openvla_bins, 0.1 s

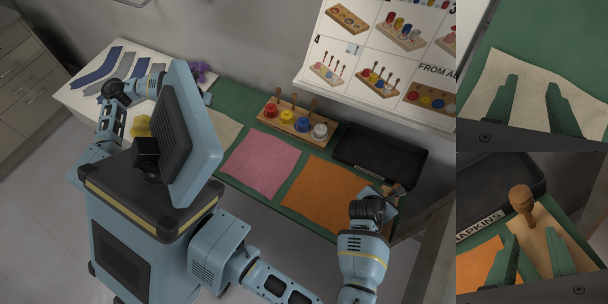R 527 150 914, 69 -8 72, 58 65 -49, 32. L -93 -214 1212, 28 9 96, 93 24 -29, 34. Base. Camera 1813, -15 -50 -85

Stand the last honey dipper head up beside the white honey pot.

129 127 128 128 128 128 74 128 128 128 128 128 128 80 128 128 128
